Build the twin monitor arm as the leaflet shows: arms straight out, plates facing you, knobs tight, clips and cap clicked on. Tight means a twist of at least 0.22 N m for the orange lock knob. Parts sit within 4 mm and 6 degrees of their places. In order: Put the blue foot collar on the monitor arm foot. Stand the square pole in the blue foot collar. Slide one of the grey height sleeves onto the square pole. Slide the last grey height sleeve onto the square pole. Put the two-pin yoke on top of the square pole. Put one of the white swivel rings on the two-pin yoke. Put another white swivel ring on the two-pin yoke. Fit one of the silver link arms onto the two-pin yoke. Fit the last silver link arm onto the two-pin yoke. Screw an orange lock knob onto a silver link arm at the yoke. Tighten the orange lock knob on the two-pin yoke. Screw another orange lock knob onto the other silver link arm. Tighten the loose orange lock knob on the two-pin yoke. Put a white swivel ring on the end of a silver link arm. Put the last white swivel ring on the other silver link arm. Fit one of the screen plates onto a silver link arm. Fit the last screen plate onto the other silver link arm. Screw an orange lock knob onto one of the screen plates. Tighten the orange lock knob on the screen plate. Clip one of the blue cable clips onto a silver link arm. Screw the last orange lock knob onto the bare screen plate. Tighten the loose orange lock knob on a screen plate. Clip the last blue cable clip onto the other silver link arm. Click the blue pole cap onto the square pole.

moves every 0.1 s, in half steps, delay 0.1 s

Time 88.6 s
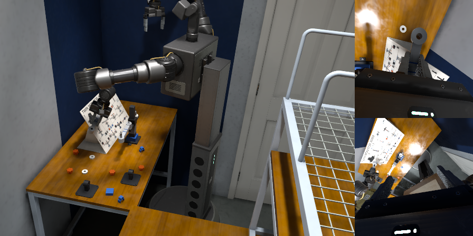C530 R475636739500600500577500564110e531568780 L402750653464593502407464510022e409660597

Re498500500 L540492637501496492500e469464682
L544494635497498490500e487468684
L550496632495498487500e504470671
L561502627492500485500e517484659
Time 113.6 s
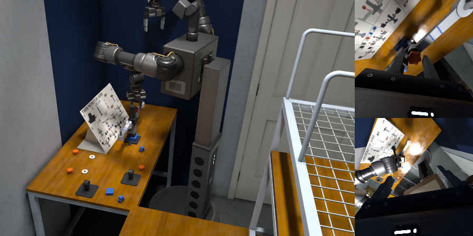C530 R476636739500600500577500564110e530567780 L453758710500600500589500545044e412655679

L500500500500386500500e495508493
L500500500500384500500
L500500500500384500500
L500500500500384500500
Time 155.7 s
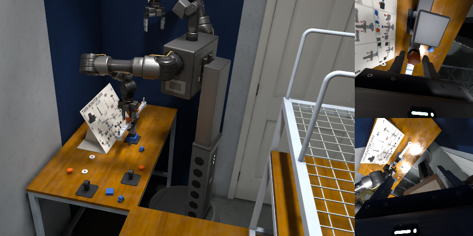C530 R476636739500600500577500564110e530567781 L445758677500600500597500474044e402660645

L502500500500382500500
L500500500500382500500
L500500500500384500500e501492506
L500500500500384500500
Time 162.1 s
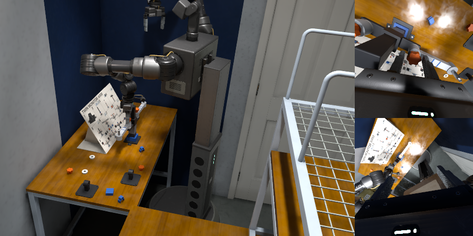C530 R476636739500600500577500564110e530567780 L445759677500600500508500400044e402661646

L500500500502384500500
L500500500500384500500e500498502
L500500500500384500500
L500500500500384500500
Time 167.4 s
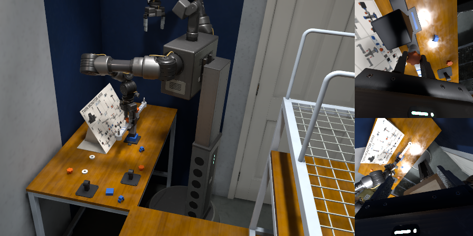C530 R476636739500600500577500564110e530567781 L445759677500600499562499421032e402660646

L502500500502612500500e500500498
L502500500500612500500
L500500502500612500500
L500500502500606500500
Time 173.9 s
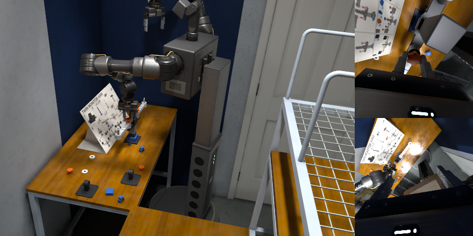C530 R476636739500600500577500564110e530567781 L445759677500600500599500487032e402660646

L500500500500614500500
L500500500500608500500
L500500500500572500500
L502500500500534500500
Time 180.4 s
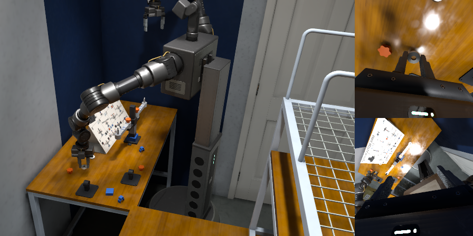C530 R475636739500600500577500564110e530567781 L394792608500600500600500504031e420674580

L516414594e480462518
L519422609e470468537
L518426619500502500500
L520426617
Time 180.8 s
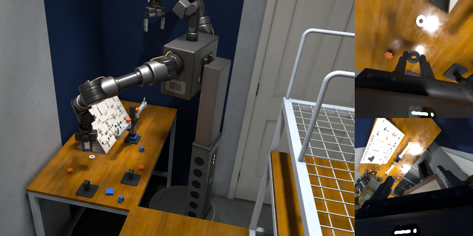C530 R476636739500600500577500564110e530567781 L396775624500600501600500504031e417666582

L522428617500502498500
L522428617
L522426619500502500500
L522426617498502500500
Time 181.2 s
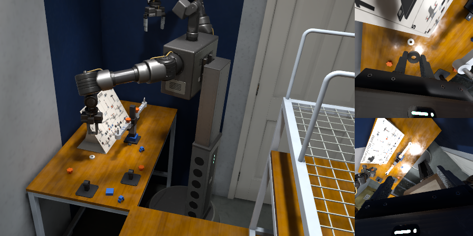C530 R476636739500600500577500564110e530567781 L400761647500600501600500503031e409661595

L524430619e467460605
L530434620e470458609
L540442621500502500500e479448620
L550448620e487448623
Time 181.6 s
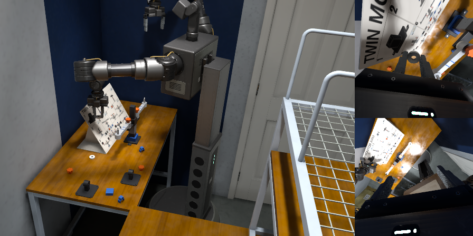C530 R475636739500600500577500564110e530567781 L404748670500600500600500502031e403654615

L562460617e495460624
L570472614500502498500e503478623
L581484613e512474630
L587494608e524476635
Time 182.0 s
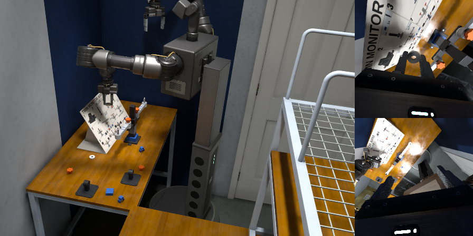C530 R476636739500600500577500564110e530567780 L415739692500600500600500501031e401646639

L596502603500502500500e530490632
L600508599e537508627
L602512597e545518625
L601514595e555518622
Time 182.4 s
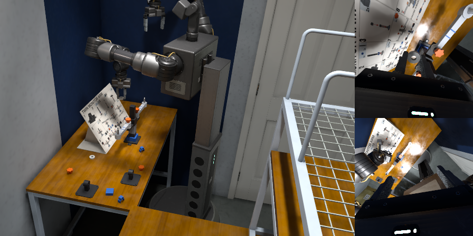C530 R476636739500600500577500564110e530567780 L433739713500600500600500499031e407644665

L601514595502502500500
L599514595
L595514590
L588520582
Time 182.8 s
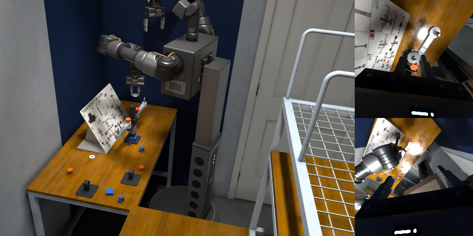C530 R476636739500600500577500564110e530567780 L452742731500600500600500499031e418647688

L557528554500502500500
L526532525
L504524504
L498510500
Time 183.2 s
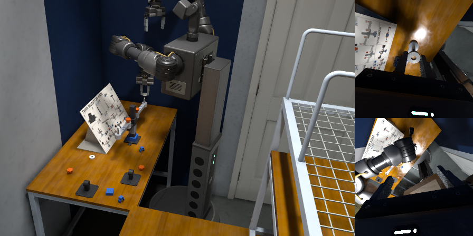C530 R476636740500600500577500564110e530567780 L464747743500600499600500498031e429653701

L498502498
hold
hold
L500506502
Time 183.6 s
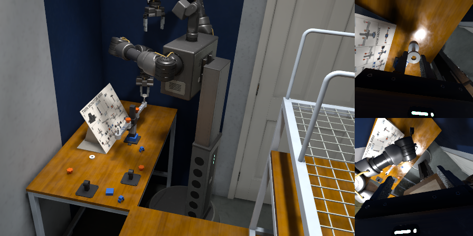C530 R475636739500600500577500564110e530567780 L464748743500600500600500498031e429654701

L498514502
L498522500
L498522500502498500500
L500524500
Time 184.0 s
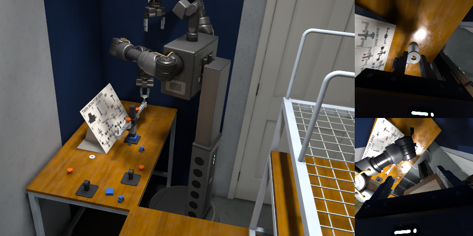C530 R476636739500600500577500564110e530567780 L464751743500600500600500498031e429655701

L502526500
L502534500
L500538500
L500534500
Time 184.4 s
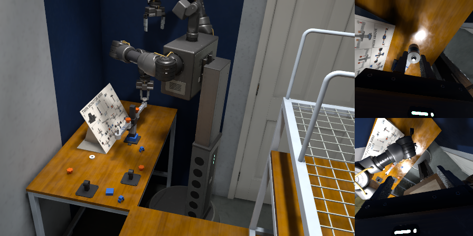C530 R476636739500600500577500564110e530567780 L464756744500600500600500499031e430659702

L500522500
L500510500
hold
hold
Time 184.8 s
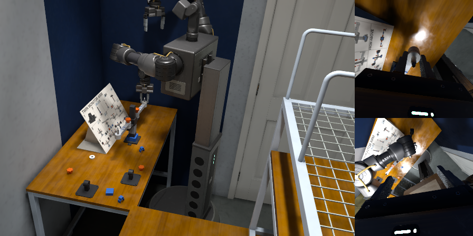C530 R475636739500600500577500564110e530567780 L464761744500600500600500499031e430663702

L500500500500500500512
hold
hold
hold
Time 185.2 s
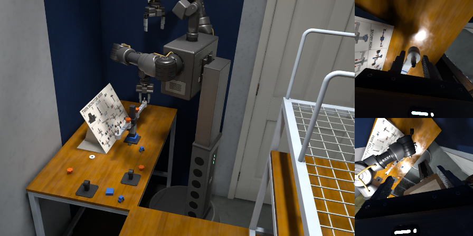C530 R476636739500600500577500564110e530567780 L464761744500600500600500499043e430663702

L502492498
L502476498
L500448500500500500505
L498418500
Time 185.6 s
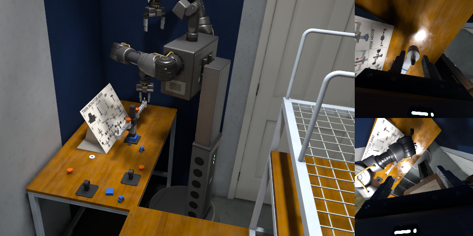C530 R476636739500600500577500564110e530567780 L464758744500600501600500499048e430662702

L486410480500488498500
L464422444500468496500e446440440
L441448411503448492500e423442405
L427470390503436492500e416458383
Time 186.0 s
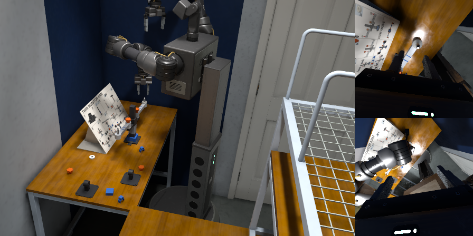C530 R476636740499600500577501564110e530567780 L460742738501600501599499511048e425651697

L422486381501430490500e416484364
L424496381499430490500e423504355
L424498385499430490500e436506348
L426502386497430490500
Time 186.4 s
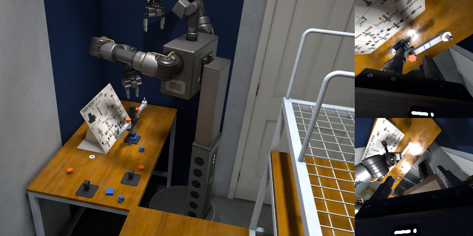C530 R475636739500600500577500564110e530567781 L445739715506600505584492554048e409646672

L424502383497430490500
L424500383497430488500
L424500383497430488500
L424500383495430487500e505502340
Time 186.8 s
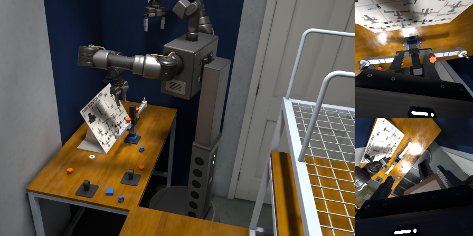C530 R476636739500600500577500564110e530567781 L431740693511599508549488587048e401648640

L424500385493432487500e516498349
L424500385493432487500e527498358
L426502386491432487500e534506373
L424508385491432487500e538508389
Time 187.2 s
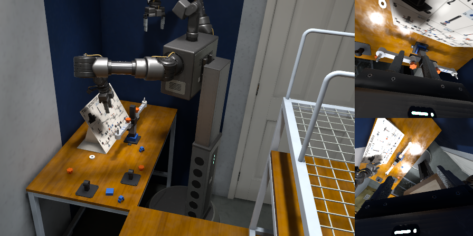C530 R476636739500600500577500564110e530567781 L416740670516598511503489599048e404648610

L427528390492434485500e536520409
L430552398491438487500e531536433
L443582414493448489500e521550456
L457606435493462491500e507558487
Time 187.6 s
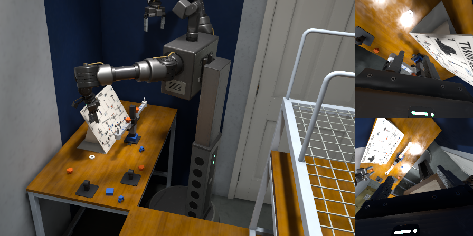C530 R476636739500600500577500564110e530567781 L403746649520597513460496592048e411652591

L470624457494476495500e499564510
L484636480496488498500e493572529
L495636493e490572541
L500632502e491574547
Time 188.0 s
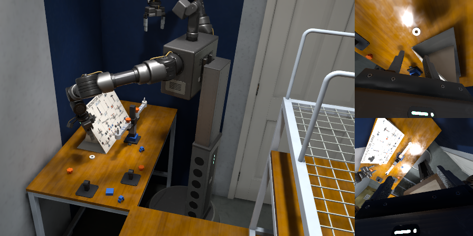C530 R476636739500600500577500564110e530567781 L397770641523596514447500585048e412664591

L502612504
L502582504502500502500
L502546504
L502520502
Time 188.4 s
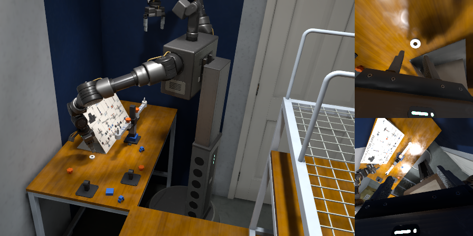C530 R475636739500600500577500564110e530567781 L397790641522596514446500584048e411677599

hold
hold
hold
L500510500
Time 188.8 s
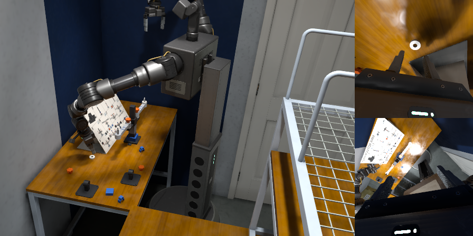C530 R476636739500600500577500564110e530567781 L398791642522597514446500584048e411679600

L500524500
L500542502
L500550502
L500546500498500500500
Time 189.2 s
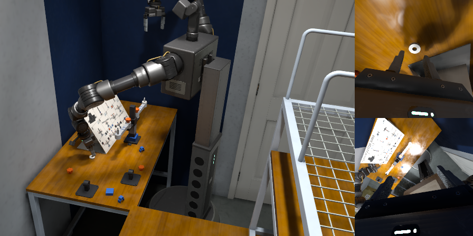C530 R476636739500600500577500564110e530567781 L397797642522596514447500585048e411682601

L500532500498500502460
L500516500500500502460
L500506500500500500460
L500500498500500500462
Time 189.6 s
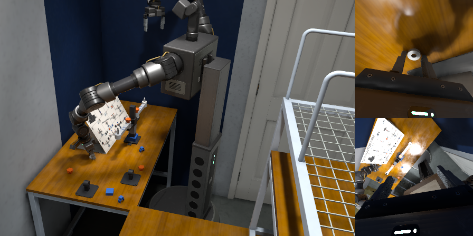C530 R475636739500600500577500564110e530567781 L397802642522597514447500585032e411687605

hold
L500500500
L500498502
L500486502
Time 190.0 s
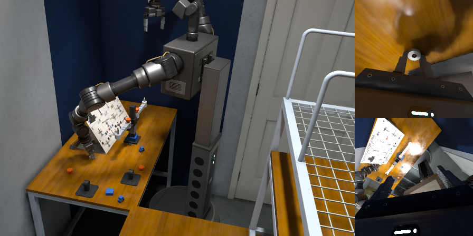C530 R476636739500600500577500564110e530567781 L397802642522597514447500585031e411687605

L500468500
L502440498
L506416501
L516400502e499430454
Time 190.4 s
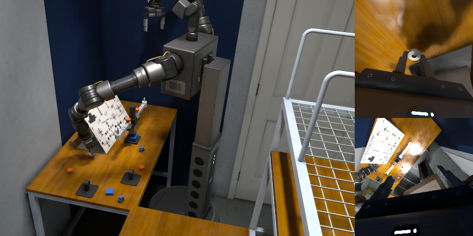C530 R475636739500600500577500564110e530567781 L398795642521597514447500585031e411683602

L530394503500502498500e503428452
L550392503500504498500e512432445
L566390505500504498500e518440444
L576392504500504498500e520446448
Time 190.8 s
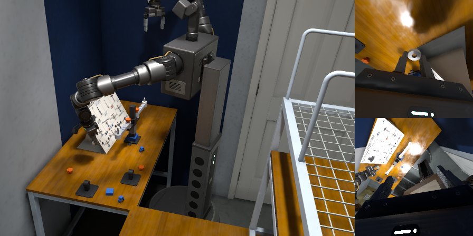C530 R475636739500600500577500564110e530567781 L404774642521597514448499585031e412669592

L584394505500506498500
L590402503498506498500
L596408506498506498500
L596424508500506498500
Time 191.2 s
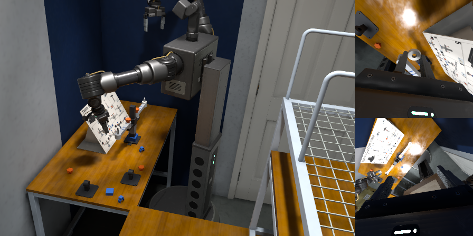C530 R476636739500600500577500564110e530567781 L420754643522597513450500587031e416660582

L592442506500506498500
L562480505
L532512501
L508522501
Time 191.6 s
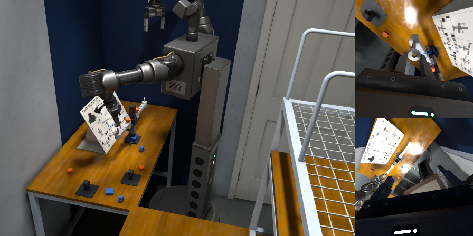C530 R476636739500600500577500564110e530567781 L435746644522597512453500588031e418656579

hold
hold
hold
hold
